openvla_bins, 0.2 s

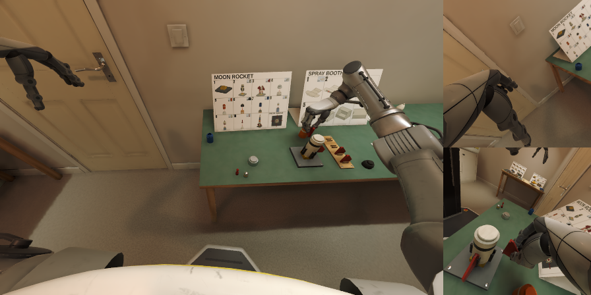R 414 -87 695, -7 77 63, -100 -4 -7, 0, tips 17 42 134, 25 59 135, 8 58 135, -11 46 60. L -442 -151 405, 0 65 76, -9 75 -65, 104, tips 9 10 133, 25 -112 135, 7 -113 135, -11 -113 131. Base. Camera 592, 0 -65 -76

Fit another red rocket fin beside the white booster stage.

127 138 124 128 126 126 1 128 128 128 128 128 128 128 128 128 128 128 128 128 128 128 128 128 128 255 128 128 128 128 128 128 128 128 128 128 128 128 128 128 128
